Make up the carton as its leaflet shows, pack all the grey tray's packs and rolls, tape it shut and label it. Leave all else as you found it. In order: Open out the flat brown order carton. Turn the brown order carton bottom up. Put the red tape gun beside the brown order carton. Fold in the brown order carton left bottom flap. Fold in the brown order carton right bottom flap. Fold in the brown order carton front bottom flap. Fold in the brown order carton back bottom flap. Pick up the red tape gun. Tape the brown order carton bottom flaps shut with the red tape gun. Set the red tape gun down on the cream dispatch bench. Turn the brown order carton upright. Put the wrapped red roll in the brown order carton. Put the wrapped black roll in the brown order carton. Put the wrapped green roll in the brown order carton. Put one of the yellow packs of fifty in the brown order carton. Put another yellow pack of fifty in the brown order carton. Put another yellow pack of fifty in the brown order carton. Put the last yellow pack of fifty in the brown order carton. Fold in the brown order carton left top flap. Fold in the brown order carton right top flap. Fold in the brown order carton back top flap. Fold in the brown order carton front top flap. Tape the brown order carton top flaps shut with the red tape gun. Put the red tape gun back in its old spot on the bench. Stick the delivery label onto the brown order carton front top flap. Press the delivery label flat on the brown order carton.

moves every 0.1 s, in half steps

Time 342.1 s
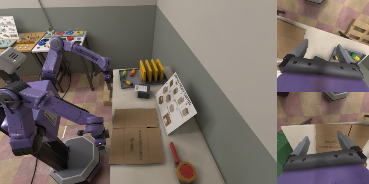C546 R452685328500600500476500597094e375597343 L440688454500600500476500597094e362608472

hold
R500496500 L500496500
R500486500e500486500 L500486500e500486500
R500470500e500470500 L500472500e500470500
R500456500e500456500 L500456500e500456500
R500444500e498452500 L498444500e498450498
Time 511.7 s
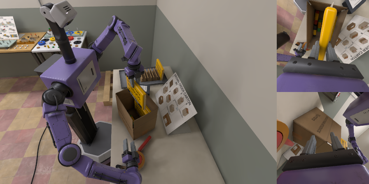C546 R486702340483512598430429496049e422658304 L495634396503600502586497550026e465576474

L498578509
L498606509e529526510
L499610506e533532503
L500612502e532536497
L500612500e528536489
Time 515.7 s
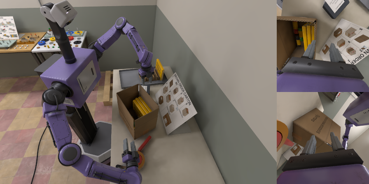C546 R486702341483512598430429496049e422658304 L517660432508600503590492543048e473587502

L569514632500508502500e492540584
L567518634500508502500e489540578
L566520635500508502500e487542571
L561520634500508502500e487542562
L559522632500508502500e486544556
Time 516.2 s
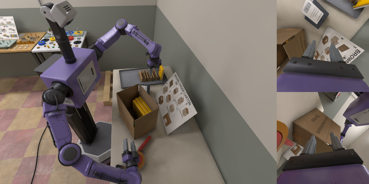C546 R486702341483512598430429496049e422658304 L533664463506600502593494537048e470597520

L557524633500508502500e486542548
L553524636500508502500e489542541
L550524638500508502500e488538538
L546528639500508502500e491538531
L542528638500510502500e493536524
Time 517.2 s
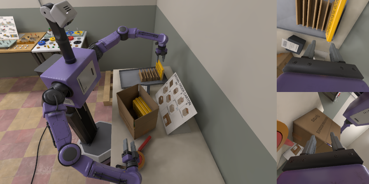C546 R486702341483512598430429496049e422658304 L553676527501600500597499523048e469614531

L533526620500508500500
L528520596502506500500
L519512557502504500500
hold
hold
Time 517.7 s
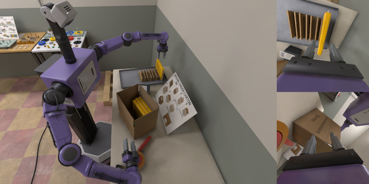C546 R486702341483512598430429496049e422658304 L558681546500600500598501519048e478622523

hold
hold
hold
hold
hold
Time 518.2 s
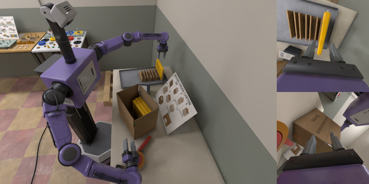C546 R486702341483512598430429496049e422658304 L558681546500600500598500519048e478622522

L500532500500502500500
L500566500
L500586502500502500500
L502582502
L502568500
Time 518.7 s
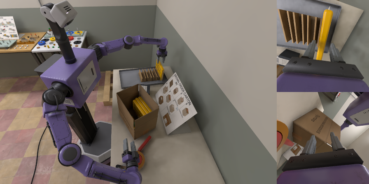C546 R486702341483512598430429496049e422658304 L559696546500600500598500518048e479627521

L500552500
L500534498
L500520500
hold
hold
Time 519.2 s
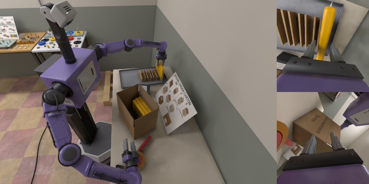C546 R486702341483512598430429496049e422658304 L558702546500600500598500518048e480632519

hold
L500498500500500500474
hold
L500500500
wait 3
L498490500
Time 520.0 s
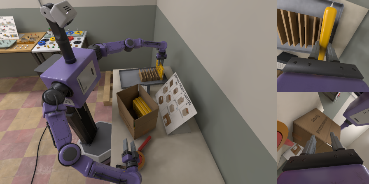C546 R486702341483512598430429496049e422658304 L559702546500600500598500518026e480632519

L498476500
L498450500
L498426500
L498398498e487456517
L496384491498500500500
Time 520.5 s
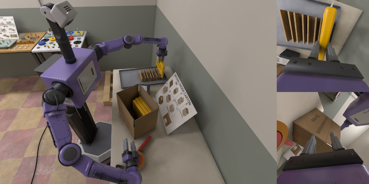C546 R486702341483512598430429496049e422658304 L558690546500600500598500518026e478625522

L479398452489496505500
L460422406478492511500
L445438377471488515500
L441440368469488515500
L441440368470488513500
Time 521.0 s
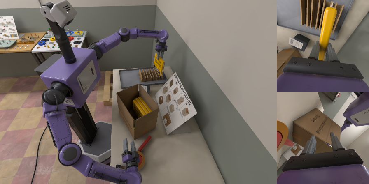C546 R486702341483512598430429496049e422658304 L550671526493599484597510523026e470614531

L443442367474488510500e460484534
L443442367477488507500
L444442369483488506500
L444442371489488505500
L444442371495488503500
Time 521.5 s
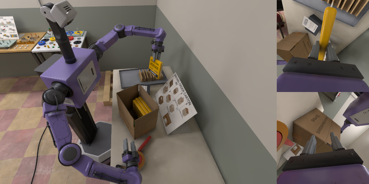C546 R486702341483512598430429496049e422658304 L537659497491595469593519531026e462610537

L446442373500488500500e489474498
L447444375507488496500e497468488
L447444377513490495500
L446444379519490494500
L446444379523488495500
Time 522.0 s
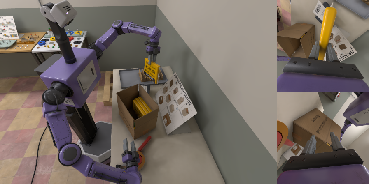C546 R486702341483512598430429496049e422658304 L527647471495597474591515539026e461601533

L446446381529488493500
L447446383531488493500e513414403
L447446383531490493500e510418391
L446452381523492495500e506430390
L445460375514496497500e500442393
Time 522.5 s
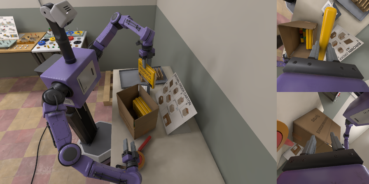C546 R486702340483512598430429496049e422658304 L513634441503600500587498550026e464581510

L445472373e500458400
L442482370e498470402
L441490368e498478400
L441498368e497486396
L444510369e497494396
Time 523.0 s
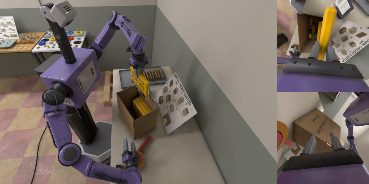C546 R486702341483512598430429496049e422658304 L500630411503600503586496550026e463574486

L448522380e498504402
L465520418
hold
L499500494
hold
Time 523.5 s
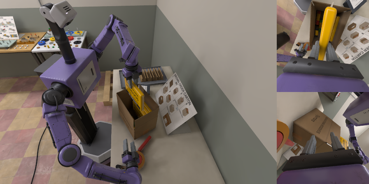C546 R486702340483512598430429496049e422658304 L493634394503600502586496550026e463574473

L501498504
hold
hold
L498540502
L497580507
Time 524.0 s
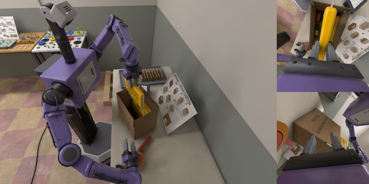C546 R486702340483512598430429496049e422658304 L493635394503600502586496550026e463575473

L498612509e530526504
L501616506e532530497
L500620502e533534491
L500618500e529536485
L503618503502500498500e528538479
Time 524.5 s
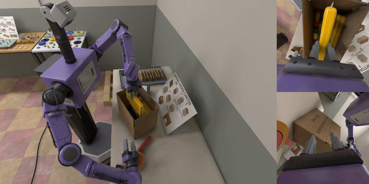C546 R486702340483512598430429496049e422658304 L493660396503600502586496550026e470582472

L508618506501500496500e527538475
L515618511503500493500e524540470
L517612513505500493500e522542468
L512592509
L507566505
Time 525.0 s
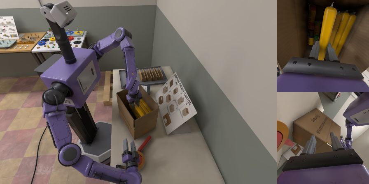C546 R486702341483512598430429496049e422658304 L496689397507600504586492550026e476591465

L502548502
L500544502
L498544500
L500542500
L500530500
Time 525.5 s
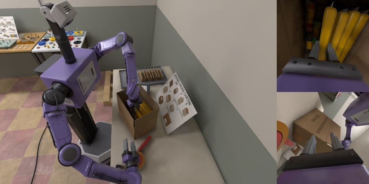C546 R486702341483512598430429496049e422658304 L496701397507600504586491550026e478596461

L500518500500498500511
hold
hold
hold
hold
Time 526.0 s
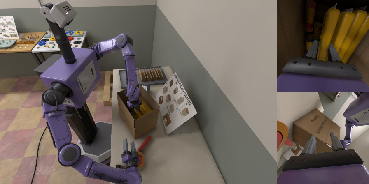C546 R486702340483512598430429496049e422658304 L496703397507600504586492551037e478597460

hold
hold
L498476502500502500500
L497448503e492474520
L497420503e488460527
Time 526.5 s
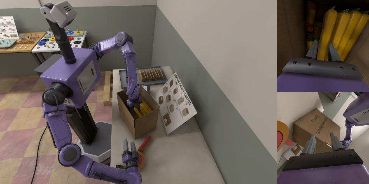C546 R486702340483512598430429496049e422658304 L496697398507600504586492550037e477595462

L496406501e482456529
L496396501e478454528
L498390498e476456528
L500388500e476458528
L500388500e475460524
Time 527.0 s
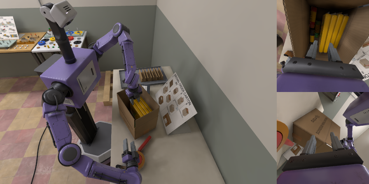C546 R486702340483512598430429496049e422658304 L495673397508600504586491550037e472585469

L498394500e474466520
L498406500e477472516
L500438500
hold
hold
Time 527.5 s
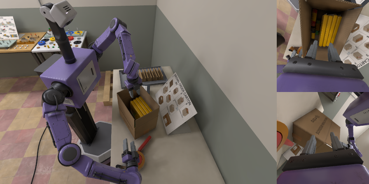C546 R486702341483512598430429496049e422658304 L495657398507600504586491550037e468579473

hold
hold
B499500500
B490500496
B475500491
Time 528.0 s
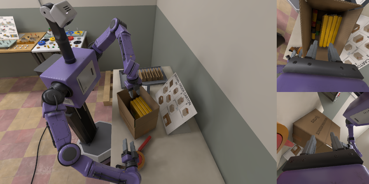C546 R484703341483512598430429496049e420658305 L494658398507600504586492550037e467579473

B462501484
B457501481
B462501484
B476500491
L515506500500500500500
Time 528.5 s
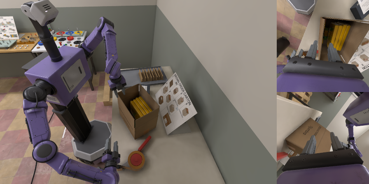C546 R459701340489512599429430500049e396658307 L471656397509600504589491545037e451579473

hold
hold
hold
hold
hold
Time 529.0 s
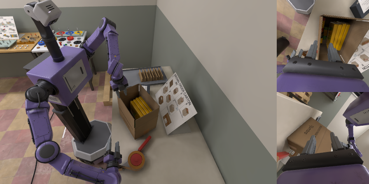C546 R461702340488512599429429500049e396658307 L474657397508600504589491545037e451579473

hold
hold
hold
hold
hold
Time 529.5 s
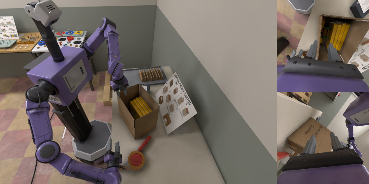C546 R462702340488512599430429500049e396658307 L474657397508600504589491545037e451579473

R523470508512524507500 L510498520498528494540
R549442513525548514500 L528500540499554490540
R573420515533564520500 L538500554498572486540e527516582
R581412515535568521460 L537500558498576486525e529526589
R587408513533568522460 L537498558498578484500e526534592
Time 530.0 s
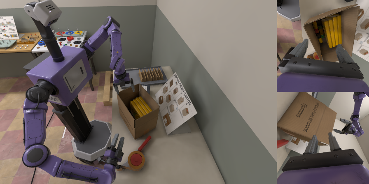C546 R475687343527492596441420510023e387656303 L481657406517599496599483502094e455581486

R586410511532564524462 L539500556500578484500e522538593
R584414510528560527500 L538500554500576484500e518544595
R577418507525558530500 L538500554498576484500e514550594
R569426508522556533500 L537502556498576486500e510558593
R561432510520552536500 L535502557498576486500e503562591
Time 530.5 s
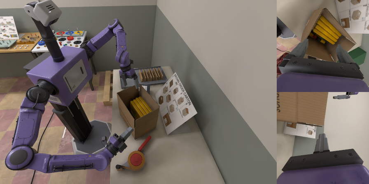C546 R493669345569487571467407514000e376650299 L489657419522596482579471445094e459592508

R553442510520548540500 L534500555500576484500e497564586
R546452510519546546500 L533500551500572484500
R542464509520544550500 L522500535499550490500
R536476511524540556500
R532486510525538559500 L502500501
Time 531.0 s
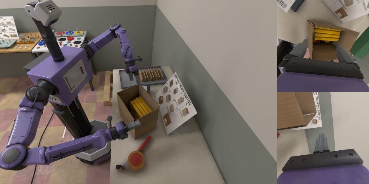C546 R503659348590509542509400502000e375645297 L495657427521594472548465419094e458603523

R527494507526538561500
R523500508527536565500
R517504510527534567500
R513506511527532567500e564478513
R511508509527530567500
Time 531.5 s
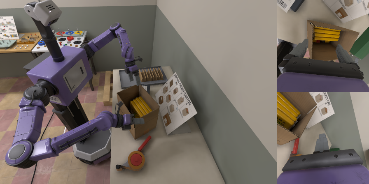C546 R508660350584548524553420474000e386638298 L495657427521594472548466420094e458603522

R507510510528528569500
R507510510528528569500
R503510512528528569500
R504508513528528569500
R502506514529530567500
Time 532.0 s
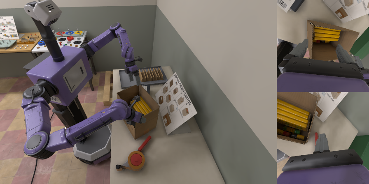C546 R510662353553582524576467445000e403632305 L495658427521594472549466420094e458603522

R500506516529530567500
R500504516531530566500
R500502516531530566500
R505500517531530564500
R510500522530528562500
